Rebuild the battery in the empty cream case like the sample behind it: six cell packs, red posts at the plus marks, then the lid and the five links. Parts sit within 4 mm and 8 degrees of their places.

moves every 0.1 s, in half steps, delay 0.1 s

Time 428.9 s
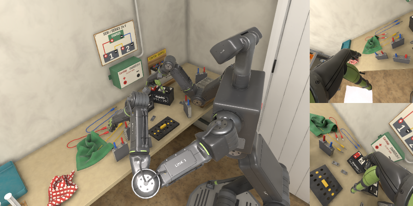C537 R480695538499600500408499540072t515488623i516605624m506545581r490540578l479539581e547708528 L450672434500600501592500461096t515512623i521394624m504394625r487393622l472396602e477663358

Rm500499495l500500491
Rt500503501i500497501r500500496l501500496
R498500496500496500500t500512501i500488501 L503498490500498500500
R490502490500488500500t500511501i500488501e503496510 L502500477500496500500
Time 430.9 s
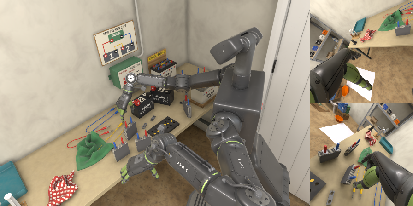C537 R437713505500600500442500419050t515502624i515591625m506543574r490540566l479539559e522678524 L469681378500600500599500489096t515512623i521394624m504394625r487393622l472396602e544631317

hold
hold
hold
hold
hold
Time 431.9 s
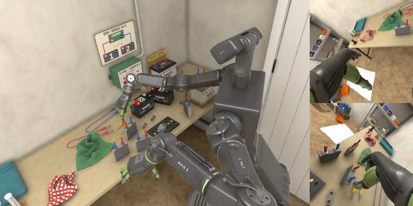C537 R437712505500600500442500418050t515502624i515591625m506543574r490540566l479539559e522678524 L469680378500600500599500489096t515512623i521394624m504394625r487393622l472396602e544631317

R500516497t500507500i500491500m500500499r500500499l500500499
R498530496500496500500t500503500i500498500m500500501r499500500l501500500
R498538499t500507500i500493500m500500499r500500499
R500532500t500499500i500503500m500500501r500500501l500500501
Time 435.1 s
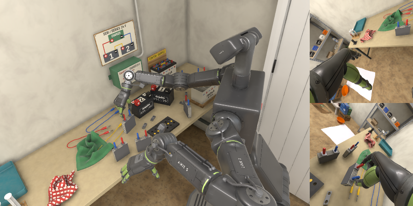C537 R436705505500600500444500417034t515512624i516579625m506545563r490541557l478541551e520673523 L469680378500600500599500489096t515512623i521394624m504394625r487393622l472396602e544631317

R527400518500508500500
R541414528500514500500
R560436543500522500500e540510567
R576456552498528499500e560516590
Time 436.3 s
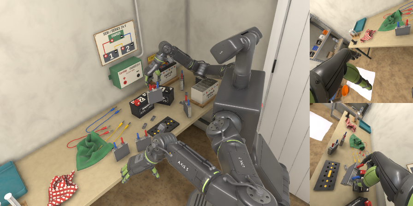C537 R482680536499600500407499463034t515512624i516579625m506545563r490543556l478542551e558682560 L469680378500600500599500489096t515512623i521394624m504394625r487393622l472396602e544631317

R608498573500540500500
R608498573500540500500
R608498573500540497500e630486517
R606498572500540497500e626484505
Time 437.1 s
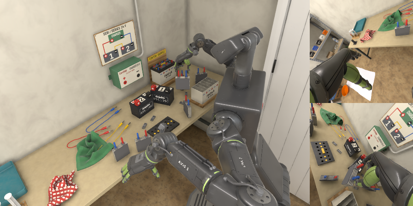C537 R527682566499600500402499521035t515512624i516579625m506545563r490543556l478542551e608682565 L469680378500600500599500489096t515512623i521394624m504394625r487393622l472396602e544631317

R605500573500540497500e565522466
R608498573501540498500e564514465
R605500571501540498500e561508465
R598498566500538497500e552502471
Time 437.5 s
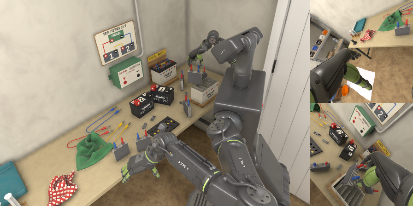C537 R549682582499600500412499548034t515512624i516579625m506545563r490543556l478542551e622688557 L469680378500600500599500489096t515512623i521394624m504394625r487393622l472396602e544631317

R586498559500532497500e546498475
R572498551500528497500e532500481
R554498538501522498500e518504486
R536498525501514498500
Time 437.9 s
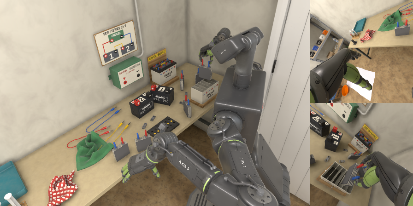C537 R568683594499600500427500568034t515512624i516579625m506545563r490543556l478542551e631688552 L470680378500600500599500489096t515512623i521394624m504394625r487393622l472396602e544631317

R521496516501508498500
R510494507500504500500e510494497
R504494501500502500500
R501494498
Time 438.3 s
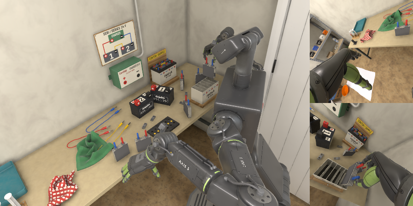C537 R573683598499600500432499573034t515512624i516579625m506545563r490543556l478542551e633688550 L470680378500600500599500489096t515512623i521394624m504394625r487393622l472396602e544631317

hold
hold
hold
hold
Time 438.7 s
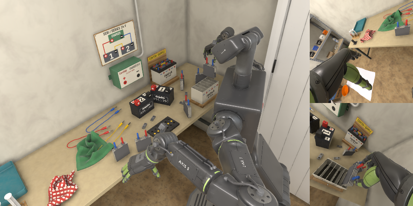C537 R574683599499600500432500574034t515512624i516579625m506545563r490543556l478542551e633688550 L470680378500600500599500489096t515512623i521394624m504394625r487393622l472396602e544631317

R495494496
R494494495
hold
hold
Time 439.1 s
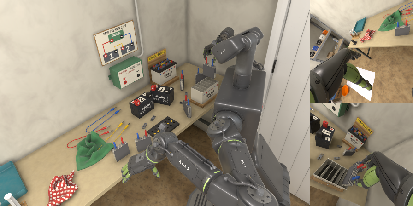C537 R573683598500600500432500573034t515512624i516579625m506545563r490543556l478542551e633688550 L470680378500600500599500489096t515512623i521394624m504394625r487393622l472396602e544631317

hold
R500496497
R500498497
R499502494
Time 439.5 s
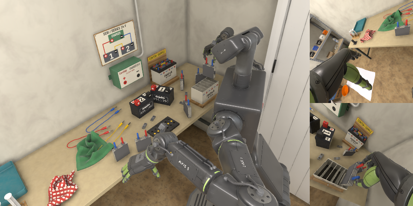C537 R573684598499600500432500573034t515512624i516579625m506545563r490543556l478542551e633688550 L470680378500600500599500489096t515512623i521394624m504394625r487393622l472396602e544631317

R499508494
R499514494
R501518496
R500520497
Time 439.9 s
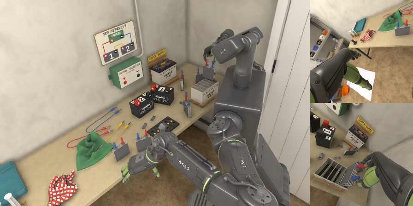C537 R573686598499600500432499573034t515512624i516579625m506545563r490543556l478542551e634690548 L470680378500600500599500489096t515512623i521394624m504394625r487393622l472396602e544631317

R498522499
R498520499500502500500
R498516496
R498510496t503525496i502474494
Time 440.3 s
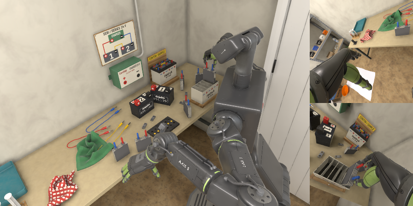C537 R574692598500600500433500574034t515512624i516579625m506545563r490543556l478542551e634693545 L470680378500600500599500489096t515512623i521394624m504394625r487393622l472396602e544631317

R498502499
hold
R498494499
hold
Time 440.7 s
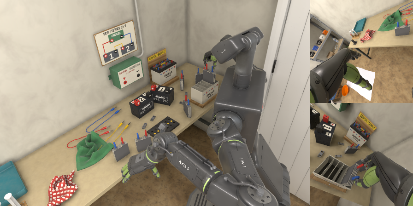C537 R574695597499600500433500574035t516512624i515578625m506545563r490543556l478542551e635695544 L470680378500600500599500489096t515512623i521394624m504394625r487393622l472396602e544631317

hold
R498506499t500526495
R498522499
R497546498
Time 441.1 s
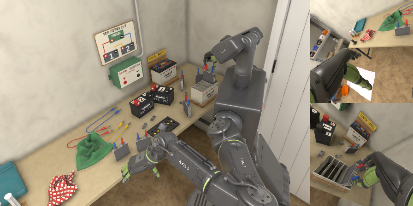C537 R574696597500600500433500574035t515512624i514578625m506545563r490543556l478542551e635695543 L470680378500600500599500489096t515512623i521394624m504394625r487393622l472396602e544631317

R497564498
R498576499
R498578499
R498566499
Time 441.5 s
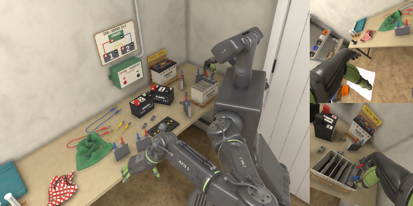C537 R573712598500600500433500574035t515512624i514578625m506545563r490543556l478542551e636701536 L470680378500600500599500489096t515512623i521394624m504394625r487393622l472396602e544631317

R498550499
R498526499e505504486
R500508497
R498500499
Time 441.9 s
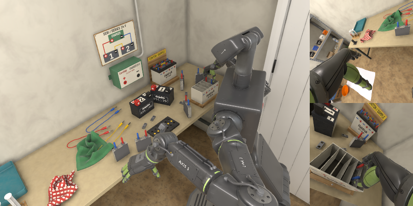C537 R573722598499600500433499574035t515512624i514578625m506545563r490543556l478542551e636705530 L470680378500600500599500489096t515512623i521394624m504394625r487393622l472396602e544631317

R498500499
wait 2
R498502499t501519498i503480497
R498500499t500507500i501493500
Rt500499500i500501500
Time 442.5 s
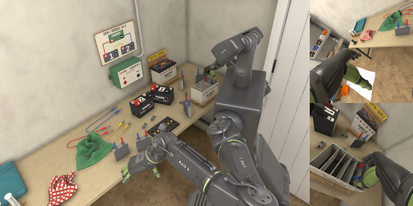C537 R573722597499600500433499574035t515512624i515579625m506545563r490543556l478542551e637705530 L470680378500600500599500489096t515512623i521394624m504394625r487393622l472396602e544631317

R500498500t500497500i499503500
R499496502t500495500i499504500
Rt501489500i500511500m500499505r500498504l500498504
R497492500t501493500m500498507r500499503l500499503
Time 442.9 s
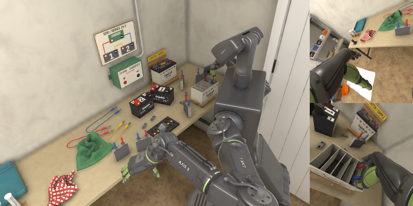C537 R573721597499600500433500574042t514507624i514584626m506545563r490543556l478542551e637705530 L470680378500600500599500489096t515512623i521394624m504394625r487393622l472396602e544631317

R498484499i501505500m500498507r500498506l501498506
R497472500t500501500m500500506r500500504l501500503
R499464502m500501504r500500504l500500503
R498456503500504500500m500501503r500500502l500500502
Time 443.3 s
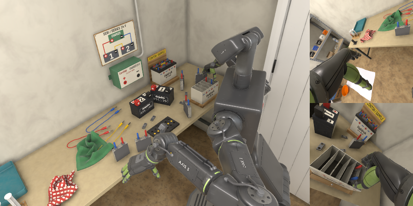C537 R573717597500600500433500574050t515502624i515591626m506543572r490541562l478540556e637704531 L470680378500600500599500489096t515512623i521394624m504394625r487393622l472396602e544631317

R497450508500510500500r500500502
R496456515500520500500r500500502
R495466524500532497500l501500501
R492482531500546497500r500499501
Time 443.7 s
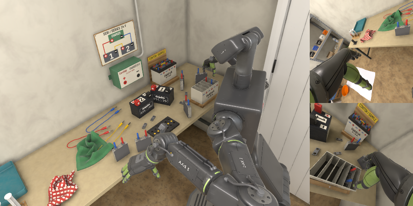C537 R573708600499600500442499581050t515503625i515591626m506543574r490541565l478540558e635701537 L470680378500600500599500489096t515512623i521394624m504394625r487393622l472396602e544631317

R491494538500558500500r500499501l500499501
R490502543500566500500l500499501
R491504546501568498500
R490504547501570498500
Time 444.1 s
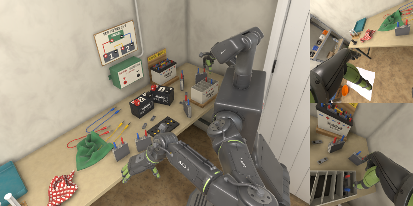C537 R571707608500600500482500598050t515503625i515591626m506543574r490540566l478539560e630698544 L470680378500600500599500489096t515512623i521394624m504394625r487393622l472396602e544631317

R490506547501570498500e460470550
R490506547501570498500e455466551
R491506546502570501500e447468548
R489504544502570501500
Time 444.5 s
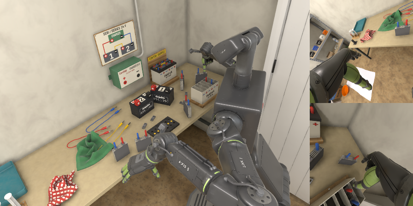C537 R570709618500600500534500594050t515503625i515591626m506543574r490540566l479539560e621692555 L470680378500600500599500489096t515512623i521394624m504394625r487393622l472396602e544631317

R491504546501570498500
R490504543501566498500e428472536
R488504539503560500500e441454536
R490504537502558501500e448438536
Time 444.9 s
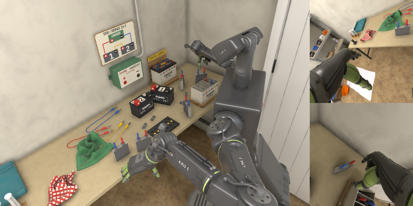C537 R567710628500600500575500566050t515503625i515591626m506543574r490540566l479539560e607686564 L469680378500600500599500489096t515512623i521394624m504394625r487393622l472396602e544631317

R495502536500558500500e443438530
R496502535500554500500e427456521
R496498532503548500500e420472510
R494500525503538500500
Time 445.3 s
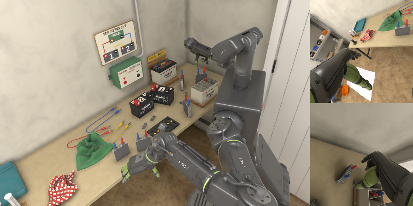C537 R567711636500600499596500530050t515503625i515591626m506543574r490540566l479539560e593674570 L469680378500600500599500489096t515512623i521394624m504394625r487393622l472396602e544631317

R495500516503526500500
R497498508500514500500
R499498502500506500500
hold
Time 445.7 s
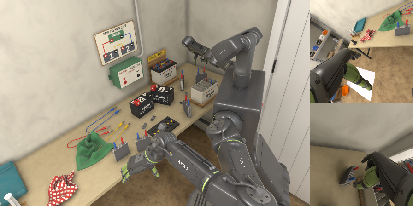C537 R566711639500600499599500512050t515503625i515591626m506543574r490540566l479539560e580670571 L469680378500600500599500489096t515512623i521394624m504394625r487393622l472396602e544631317

R501498498
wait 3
R501498498
R503498500
hold
R501496498
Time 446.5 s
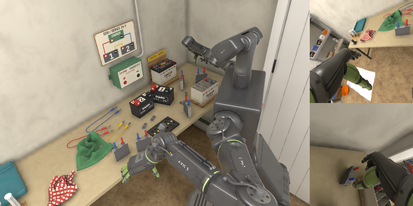C537 R566712639500600500599500512050t515503625i515591626m506543574r490540566l479539560e580670571 L469680378500600500599500489096t515512623i521394624m504394625r487393622l472396602e544631317

hold
Rt500503500i500498500
R502504497t500504500i500497500
R504510495t500501500i500499500
R502520494500498500500t500506500i500495500l500500499
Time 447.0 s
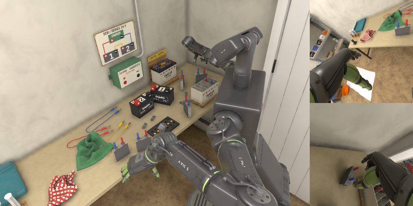C537 R566712639500600500599500512046t515505625i515589626m506543574r490540566l479539560e580670571 L469680378500600500599500489096t515512623i521394624m504394625r487393622l472396602e544631317

R503530492500496500500t500501500i500499500l501500500
R502534494t500506500i500495500r500500499
R504534495t500498500i500501500r499500500
R502526497r499500500
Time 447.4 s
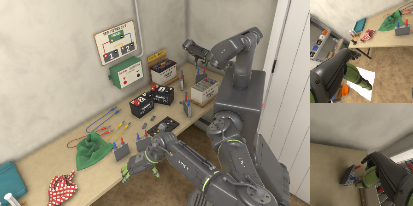C537 R566718638500600500599500514041t515508625i515586626m506543574r490540566l479539560e582673570 L469680378500600500599500489096t515512623i521394624m504394625r487393622l472396602e544631317

R501516498r500500501
R498506499r501500500
hold
hold
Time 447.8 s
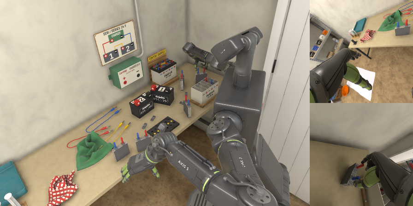C537 R567723638500600500599500514044t515506625i515587626m506543574r490540566l479539560e582675569 L469680378500600500599500489096t515512623i521394624m504394625r487393622l472396602e544631317

Rt500502500i500498500
Rt500504500i500497500
Ri500497500
Rt500503500i500496500
Rt500503500i500496500
Rt500503500i500496500
Rt500499500i500496500
Rt500502500i500497500
Rt501507499i501493499m500500498r500500498l500501498
Rt501511499i501491499m500500497r500500497l500500497
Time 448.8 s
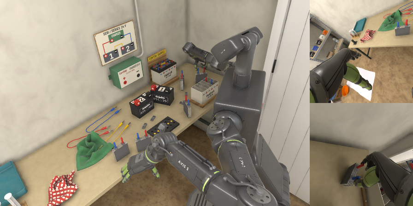C537 R567723638500600500599500514036t515511624i515580626m506543574r491540566l479539559e582675569 L469680378500600500599500489096t515512623i521394624m504394625r487393622l472396602e544631317

Rm500500497
Rt501511499i501489499m500500497r500500497l501500497
Rm500500497r500500497
Rm500500497l501501498
Rm500500497r499500497l500500498
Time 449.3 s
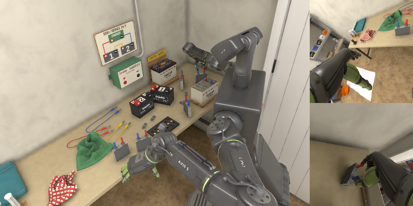C537 R566723638500600500599500514035t515512624i515580625m506544569r491540561l479539555e582675569 L469680378500600500599500489096t515512623i521394624m504394625r487393622l472396602e544631317

Rt500512499i501488499m500500497l500500498
Rt501520498i502480497m500500497r500501498l500501498
Rt501526496i502475495r500501498
R501496498m500501498l500501499
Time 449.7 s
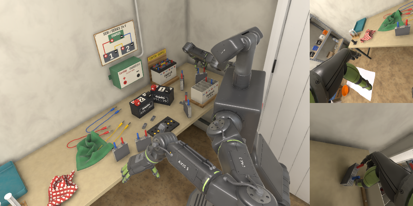C537 R566723638500600500599500514034t515513624i515579625m506544565r490541558l479540552e582675569 L469680378500600500599500489096t515512623i521394624m504394625r487393622l472396602e544631317

R501494498t502526495i503474494r500501498l500501499
R501488498
R501478498m500501499r500501499l500501499
R501458498
R501440498
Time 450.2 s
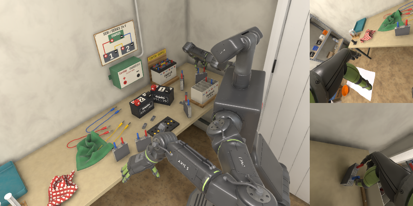C537 R566722638500600500599500514034t515513624i516579625m506545563r490542557l478542551e582675570 L469680379500600500599500489096t515512623i521394624m504394625r487393622l472396602e544631317

R500428497r499501499
R500430497e513454512
R500434497e522436514
R502436497500498500500e524436511
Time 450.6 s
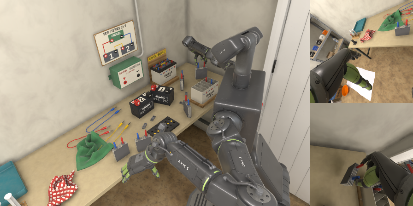C537 R566709639500600500599500514035t515513624i516579625m506545563r490542556l478542551e584669571 L469680378500600500599500489096t515512623i521394624m504394625r487393622l472396602e544631317

R502432494500496500500e524432508
R503430492500496500500e520434507
R502426491500494500500e519436504 Le500498500
R499424484500484500500e530438500 Le500500500
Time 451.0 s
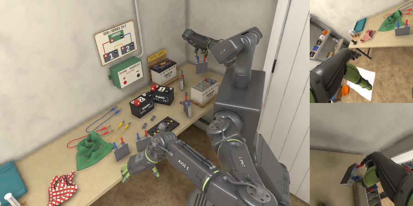C537 R566696638500600500599500517035t515513624i516579625m506545563r490543556l478542551e588655574 L469680379500600500599500489096t515512623i521394624m504394625r487393622l472396602e544631317

R500422477500476500500e544440495
R500436467500464500500e560460493
R498454459499452502500e572484491
R497474450499442502500e578508489
